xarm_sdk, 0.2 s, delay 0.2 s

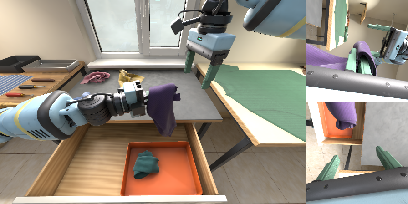R 538 -138 446, 0 0 -100, 96 28 0, 90. L 502 -38 403, 30 -95 3, -6 1 100, 7. Base. Head 0 43. Camera 241 0 610, 73 0 -68, 0 -100 0
right.set_servo_cartesian([538.5, -138.3, 445.6, -179.9, -0.3, 106.2])
right.set_gripper_position(696)
left.set_servo_cartesian([502.4, -38.1, 402.7, 88.4, -3.3, 17.7])
left.set_gripper_position(52)
base.move(0.0, 0.0, 0.0)
head.move(-0.1, 43.0)

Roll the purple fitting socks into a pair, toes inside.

right.set_servo_cartesian([538.4, -138.4, 445.7, -179.9, -0.3, 106.2])
left.set_servo_cartesian([502.3, -39.2, 401.7, 88.4, 13.7, 17.2])
left.set_gripper_position(55)
base.move(0.1, 0.0, 0.0)
